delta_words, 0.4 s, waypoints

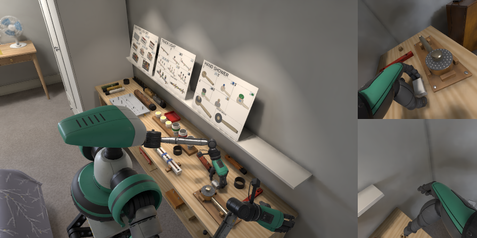R 382 826 558, 46 64 61, 80 -1 -59, 96, tips 15 -12 123, 21 106 124, 4 106 125, -13 107 122, -28 104 102. L 214 1066 896, -13 99 -10, -59 0 81, 56, tips 15 -11 124, 23 -82 126, 6 -82 126, -10 -41 66, -21 -39 59. Base. Camera 1096, 0 58 82, 100 -1 0

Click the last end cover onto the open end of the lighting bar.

R right 0t500500500i500500500m500500500r500500500l500500500 L right 0 close 28t500486500i500515500m500517500l500500499 B500500500
